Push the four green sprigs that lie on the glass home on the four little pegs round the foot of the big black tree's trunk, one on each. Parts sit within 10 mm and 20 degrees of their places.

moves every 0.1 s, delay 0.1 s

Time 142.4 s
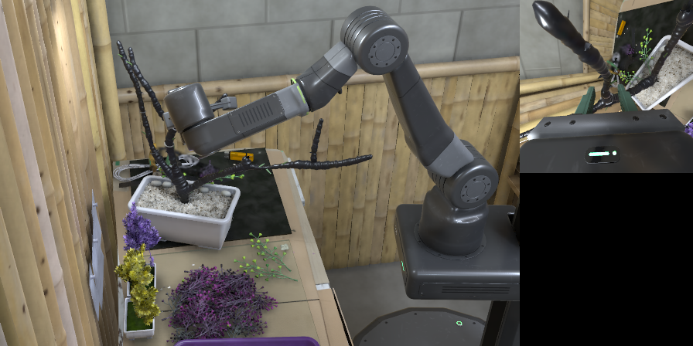C536 R456715588487563577530576443042e550651558

hold
hold
R501501505500501500500
R501503508
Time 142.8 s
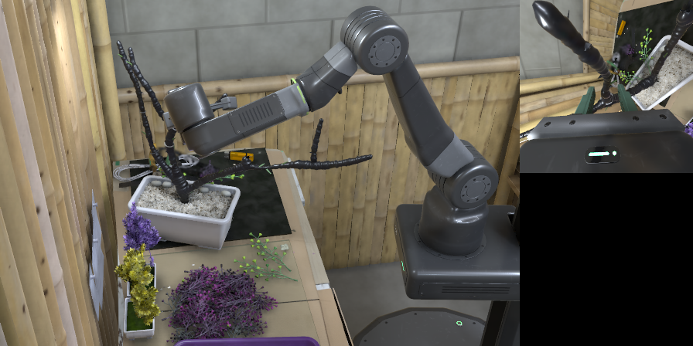C536 R456715588487563577530576443042e550651558

R501504508
R501503506
hold
hold
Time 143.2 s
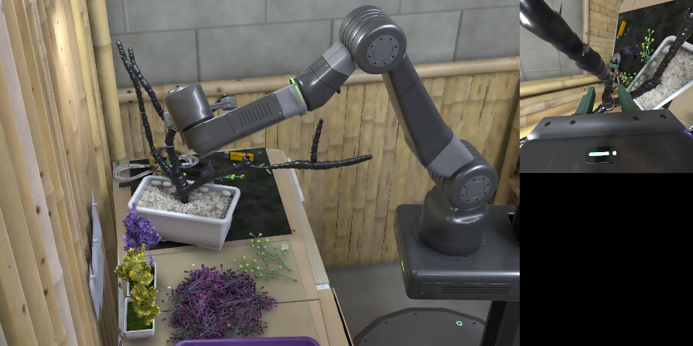C536 R456716591487563577530576442042e549651559

R501500500500500500460
R501500500500500500460
R501499500500500500460
hold
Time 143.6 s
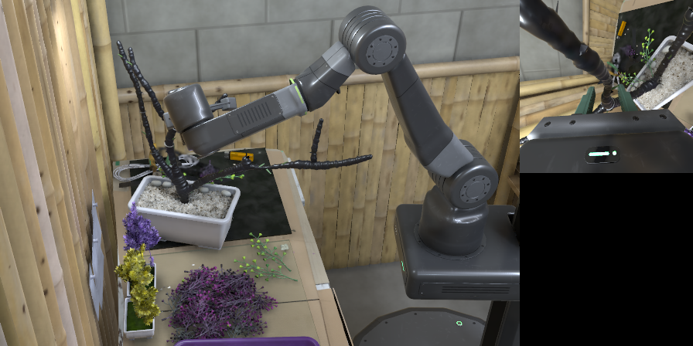C536 R456717591488563577530576443031e549652559

R501499501500500500480
hold
hold
R501497501
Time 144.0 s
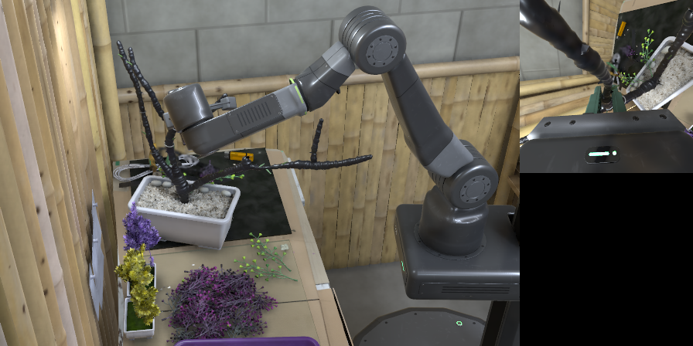C536 R456717591488563577530576442017e549652559

R501495501
R501493500
R501491500
R501489500
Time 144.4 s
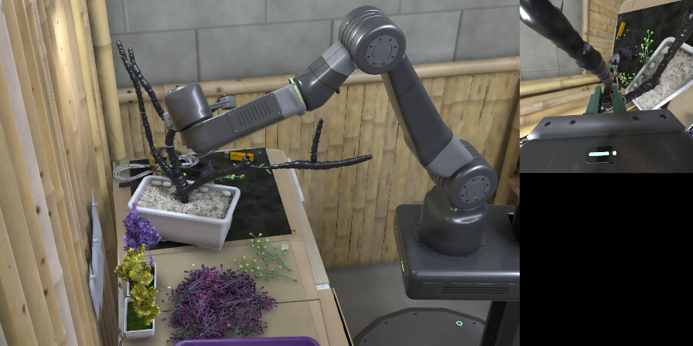C536 R456717591488564576531575442017e549651559

R501488500
R501486500
R501485499
R502484498
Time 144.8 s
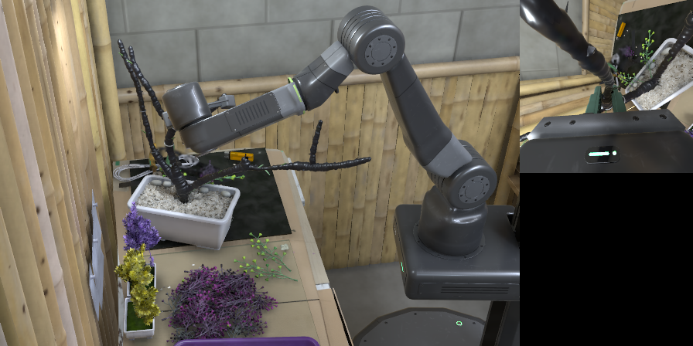C536 R455716591489564576531575442017e549651559

R502486498
R502487498
R502481496501500503500
R502482495
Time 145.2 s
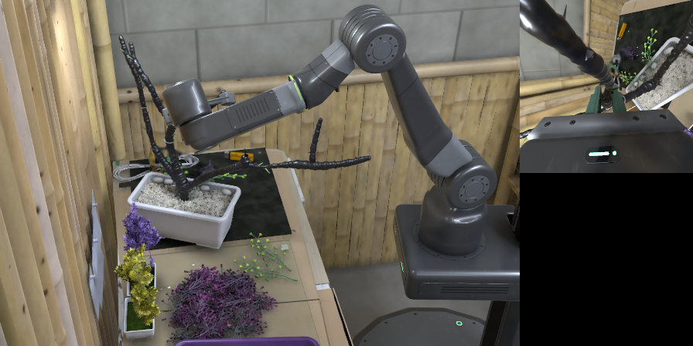C536 R456714591489563576531575442017e550651559

R502486496
R501492498
hold
hold
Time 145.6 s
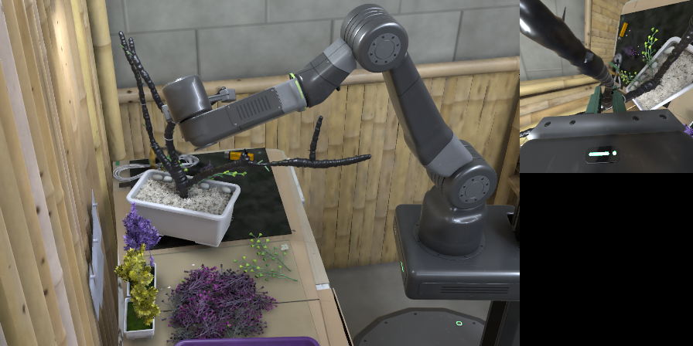C536 R456712590488563577530576442017e550650559

hold
R502491498501500503500
hold
hold
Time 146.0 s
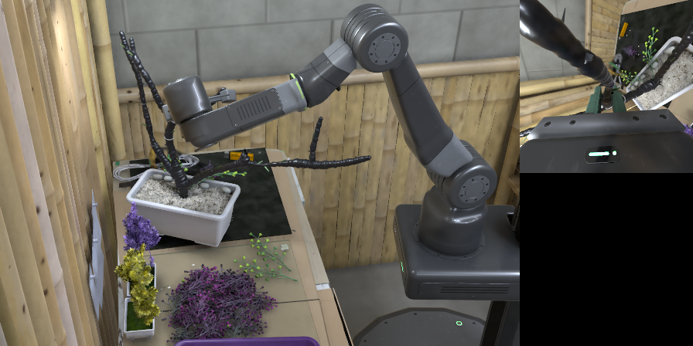C536 R456712590488563577530576442017e550650559

hold
hold
hold
hold
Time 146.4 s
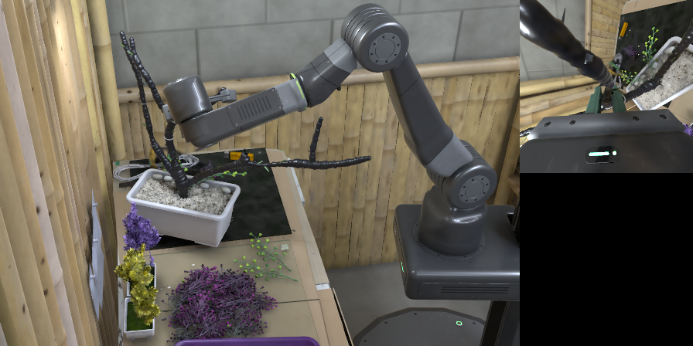C536 R456712590488563577530576442017e551650559

hold
hold
hold
hold
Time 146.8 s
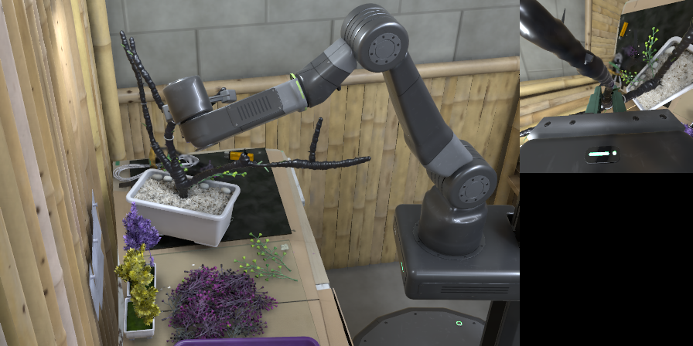C536 R456712590488563577530576442017e551650559

hold
hold
hold
R502492499501498502500
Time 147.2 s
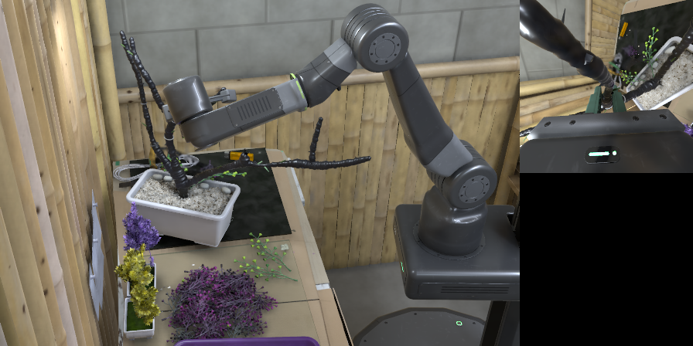C536 R456712590488563577530576442017e551650559

R502492500501496502500
R502492501501495502500
R502492501501494501500
R503493502501492501500
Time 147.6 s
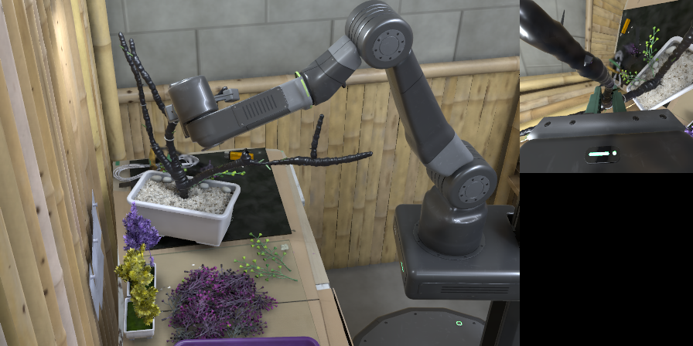C536 R456712591483563576533576444017e552649560

R503493503501490502500
R503492503501489502500
R503492503501488502500
R504492504500487502500
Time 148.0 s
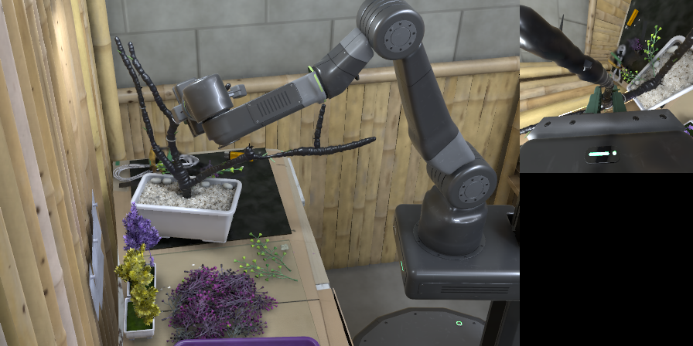C536 R456713593471562573541577451017e558646562

R504491504500487501500
R503490504501487501500
R503490503501487501500
R504490503500487502500
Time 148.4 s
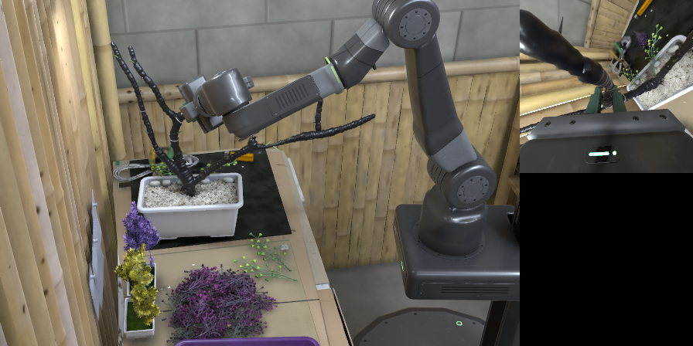C536 R456714596457563565551576460017e565642566

R504490504500487502500
R504490504500487502500
R503490503500487501500
R503490502501487501500
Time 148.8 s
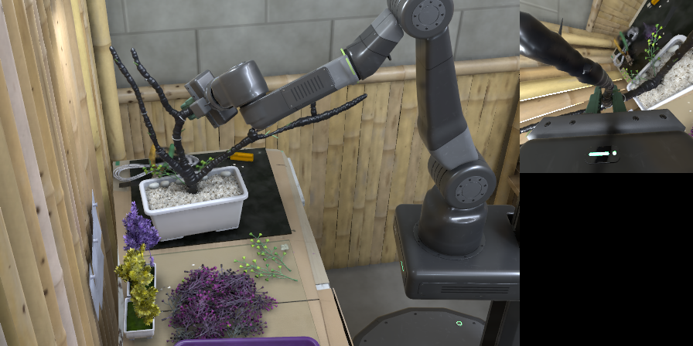C536 R457714598444562555557577471017e572639570

R504490502500487502500
R504490501500487502500
R503490500500487502500
R502491498500487501500
